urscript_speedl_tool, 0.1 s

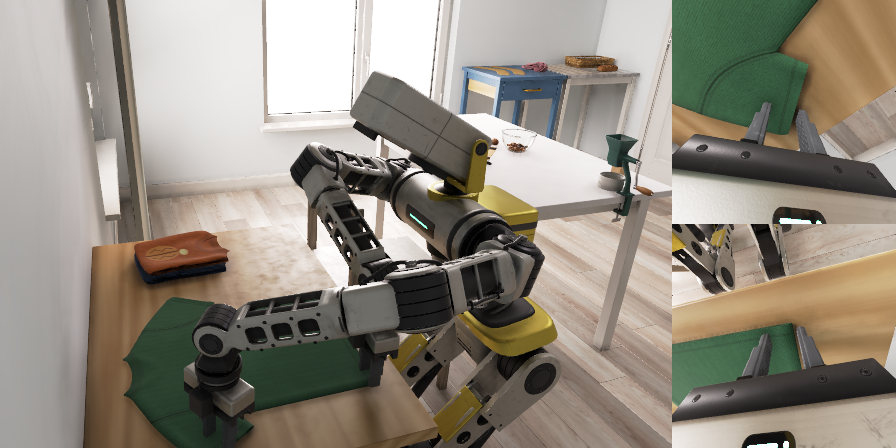R 86 687 866, -2 100 7, 35 7 -93, 36. L -166 687 697, -5 100 4, 78 7 -62, 36. Base. Camera 710, 1 41 91, 100 -3 0

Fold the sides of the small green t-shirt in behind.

speedl(in_tool([0.001, 0.003, 0.037, 0.00, 0.00, 0.00]), a=5) # right
rq_move(171) # right
speedl(in_tool([0.000, 0.003, 0.035, 0.00, 0.00, 0.00]), a=5) # left
rq_move(171) # left
set_base([0.000, 0.000, 0.00])
